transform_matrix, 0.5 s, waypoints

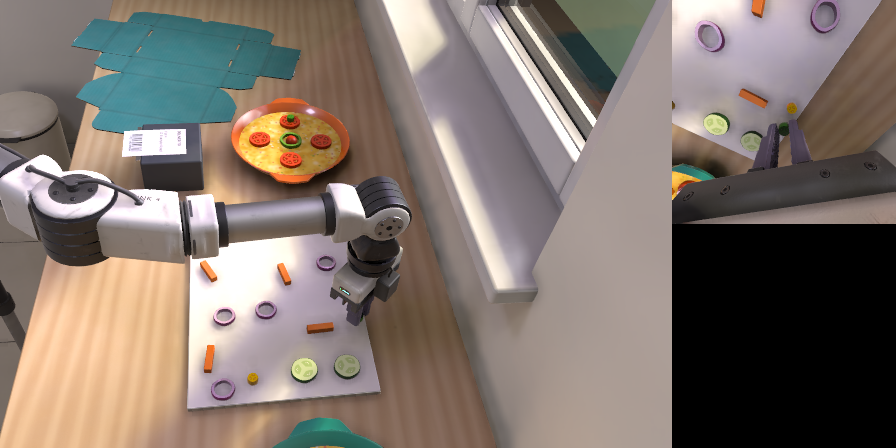R 902 -129 58, -1 0 -100, 59 81 0, 15. Base. Camera 802 -685 815, 6 70 -71, 100 1 10
matrix: -0.808 0.590 -0.005 0.902 0.590 0.808 -0.002 -0.129 0.003 -0.005 -1.000 0.058; gripper: 0.015
base: 0.000 0.000 0.000

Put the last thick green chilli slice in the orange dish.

matrix: -0.807 0.590 -0.005 0.840 0.590 0.807 -0.002 0.060 0.003 -0.004 -1.000 0.081
